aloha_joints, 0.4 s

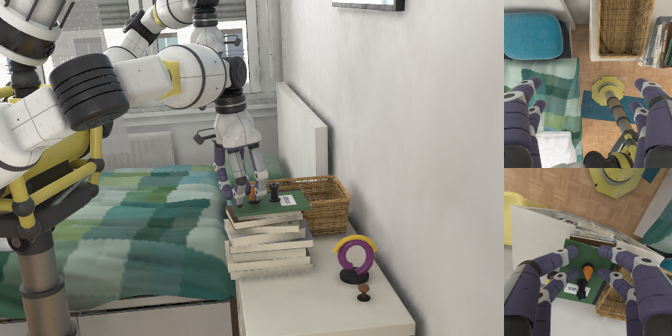R joints 116 3 -100 86 -66 81 130, 619 124 234, 6 4 -100, -64 77 0, 43, tips 29 -35 235, 29 34 234, -29 35 234, -29 -35 234. L joints 4 120 29 119 -47 101 -31, 403 517 430, 0 0 -100, 33 -94 0, 202, tips 29 117 235, 29 -117 234, -29 -117 234, -29 117 234. Torso joints 541. Camera 1059 -1249 763, -27 91 -30, 96 27 -6
[0.074, 2.091, 0.513, 2.069, -0.822, 1.763, -0.540, 1.00, 0.029, 0.117, 0.235, 0.029, -0.117, 0.234, -0.029, -0.117, 0.234, -0.029, 0.117, 0.234, 2.032, 0.053, -1.745, 1.505, -1.150, 1.416, 2.264, 0.21, 0.029, -0.035, 0.235, 0.029, 0.034, 0.234, -0.029, 0.035, 0.234, -0.029, -0.035, 0.234, 0.541]

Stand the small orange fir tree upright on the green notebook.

[0.074, 2.091, 0.513, 2.069, -0.822, 1.763, -0.540, 1.00, 0.029, 0.117, 0.235, 0.029, -0.117, 0.234, -0.029, -0.117, 0.234, -0.029, 0.117, 0.234, 2.110, 0.118, -1.688, 1.582, -1.089, 1.475, 2.294, 0.49, 0.029, -0.063, 0.235, 0.029, 0.063, 0.234, -0.029, 0.063, 0.234, -0.029, -0.063, 0.235, 0.541]
